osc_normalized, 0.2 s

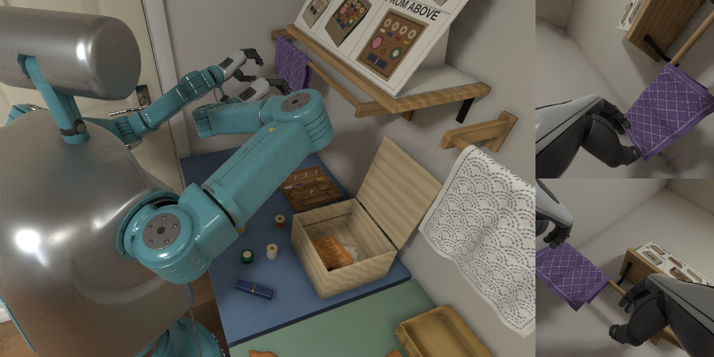R 577 -57 382, 80 -26 -54, 52 -17 84, 33, tips 15 23 124, 21 71 125, 4 71 125. L 696 129 380, 85 -14 -50, -50 8 -86, 33, tips 15 -23 124, 21 -71 125, 4 -71 125. Base. Camera -71 -524 807, 59 46 -67, 62 -78 2

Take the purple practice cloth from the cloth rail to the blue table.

[0.122, 0.098, 0.128, -0.035, -0.129, 0.017, 0.31, 0.000, 0.000, 0.000, 0.000, 0.000, 0.000, 0.000, 0.000, 0.000, 0.112, 0.020, 0.145, -0.025, -0.113, -0.040, 0.31, 0.000, 0.000, 0.000, 0.000, 0.000, 0.000, 0.000, 0.000, 0.000, 0.000, 0.000, 0.000]
